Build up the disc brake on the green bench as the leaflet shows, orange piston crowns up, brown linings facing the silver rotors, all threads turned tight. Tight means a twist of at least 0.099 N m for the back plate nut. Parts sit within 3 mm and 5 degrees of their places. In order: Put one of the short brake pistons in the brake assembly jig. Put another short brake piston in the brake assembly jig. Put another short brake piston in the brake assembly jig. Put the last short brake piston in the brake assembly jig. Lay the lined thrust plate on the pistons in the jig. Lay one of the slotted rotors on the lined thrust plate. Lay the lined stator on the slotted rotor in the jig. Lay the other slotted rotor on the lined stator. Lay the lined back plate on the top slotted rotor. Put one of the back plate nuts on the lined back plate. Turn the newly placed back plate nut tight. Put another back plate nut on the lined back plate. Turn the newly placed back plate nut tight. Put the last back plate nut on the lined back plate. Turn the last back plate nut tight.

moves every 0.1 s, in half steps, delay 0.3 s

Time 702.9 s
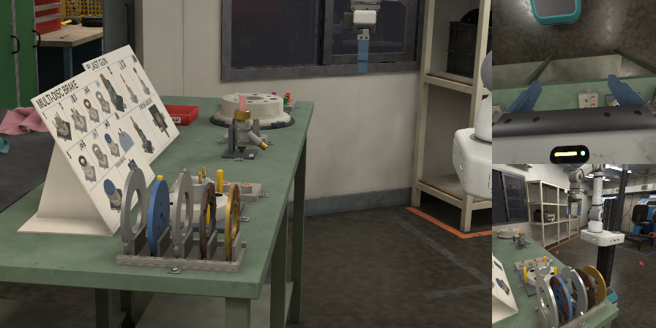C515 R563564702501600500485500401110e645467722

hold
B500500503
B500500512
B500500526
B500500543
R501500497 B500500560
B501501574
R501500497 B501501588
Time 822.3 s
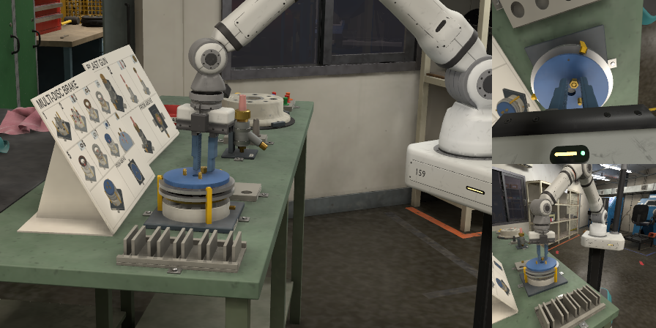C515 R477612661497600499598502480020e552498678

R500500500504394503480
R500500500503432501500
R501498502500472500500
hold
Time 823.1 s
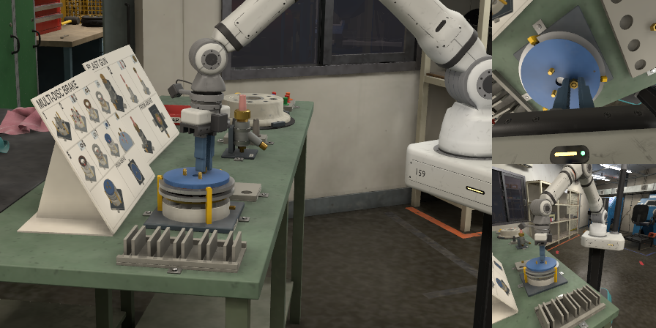C515 R477612661497600499557502582012e552498678

R500500500495622498500
R500500500495624498500
R500500500496626500500
R500500500496626500500
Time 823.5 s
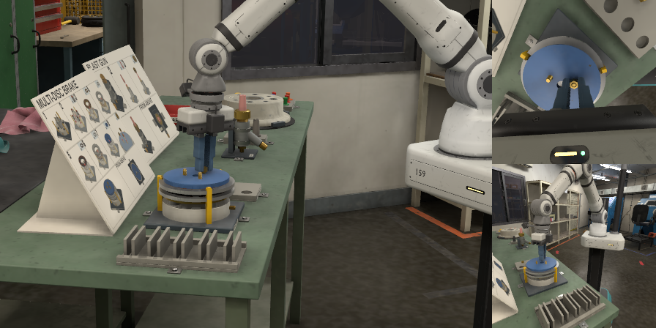C515 R477612661497600500586502551012e552498677

R500500500494626501500
R500500500494626501500
R500500500496624500500
R500500500495624498500
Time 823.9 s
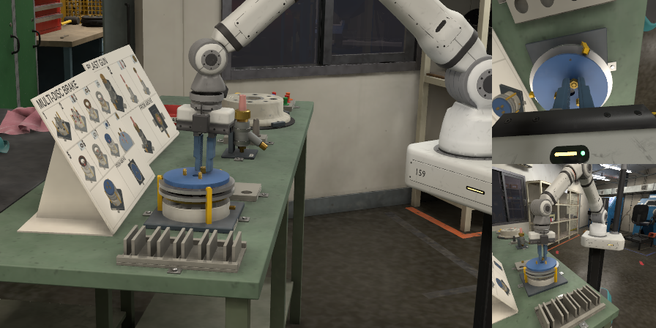C515 R477612661498600499594502466012e552499677

R500500500495626498500
R500500500495626498500
R500500500495624498500
R500500500495624498500
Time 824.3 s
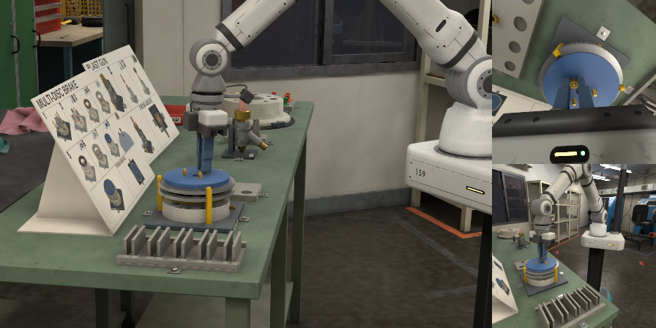C515 R477612661497600499533500406012e552498678

R500500500496626500500
R500500500496626500500
R500500500494626501500
R500500500494626501500
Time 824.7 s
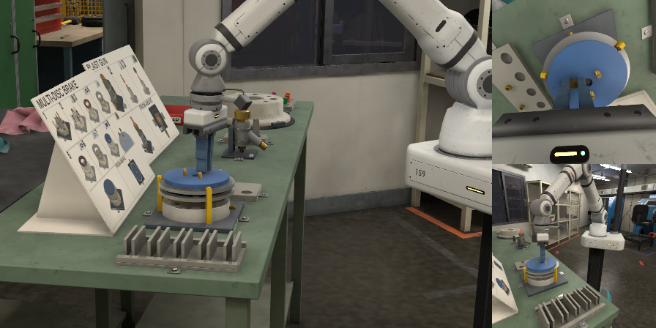C515 R477612660498600499449498414012e552499677

R500500500494626501500
R500500500495624498500
R500500500495624498500
R500500500496624500500
